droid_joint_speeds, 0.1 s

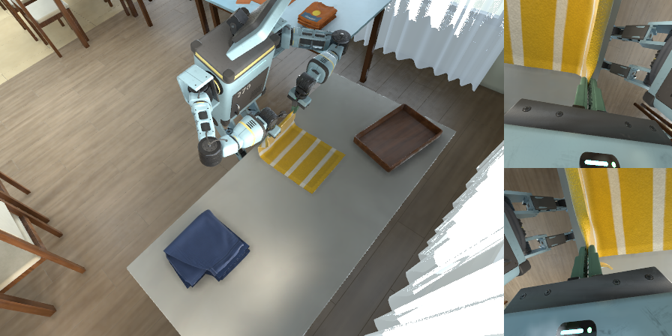R joints 106 40 -98 128 -82 72 -5, 305 -96 161, -23 20 -95, 97 3 -23, 4. L joints 100 39 -91 128 -85 81 0, 300 102 161, -23 -15 -96, -97 -3 24, 4. Torso joints 470. Base. Camera 1017 -766 1404, -43 32 -84, 72 69 -11

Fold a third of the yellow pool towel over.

[-0.13, -0.04, -0.02, -0.37, 0.02, -0.02, -0.32, 0.96, -0.11, -0.04, -0.03, -0.33, -0.06, -0.04, -0.30, 0.96, 0.000, 0.000, 0.000, 0.00]
